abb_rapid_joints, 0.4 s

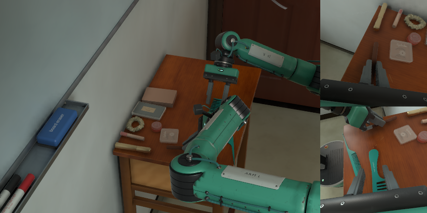R joints 19 50 -3 105 -84 98 -62, 512 -348 76, 2 67 -74, 100 -2 0, 40. L joints 81 -8 -101 90 -139 97 113, 560 -159 31, 66 14 -73, 21 -98 0, 10. Torso joints 536. Camera 243 1050 1191, 25 -74 -62, -95 -30 -2
T_ROB_R: MoveAbsJ [19.1,50.3,-3.4,104.7,-83.8,98.4,-61.6], vmax, fine, tool0;
T_ROB_R: g_MoveTo 39.7;
T_ROB_L: MoveAbsJ [80.5,-7.8,-101.1,89.7,-139.3,96.9,112.7], vmax, fine, tool0;
T_ROB_L: g_MoveTo 9.9;
Set_torso [536.2];

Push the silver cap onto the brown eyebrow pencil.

T_ROB_L: MoveAbsJ [79.4,-7.9,-102.3,89.1,-140.7,96.0,113.2], vmax, fine, tool0;
T_ROB_L: g_MoveTo 25.9;
